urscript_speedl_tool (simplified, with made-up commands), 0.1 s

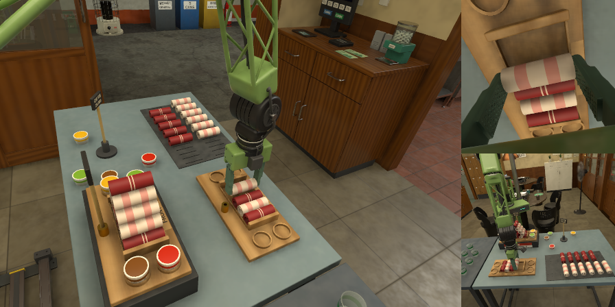R 84 544 583, 0 100 0, 88 0 48, 77. Base. Camera 595, 6 60 80, 100 -9 0

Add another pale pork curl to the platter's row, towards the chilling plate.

speedl(in_tool([-0.001, -0.002, 0.048, 0.00, 0.00, 0.00]), a=5)
rq_move(71)
set_base([0.000, 0.000, 0.00])
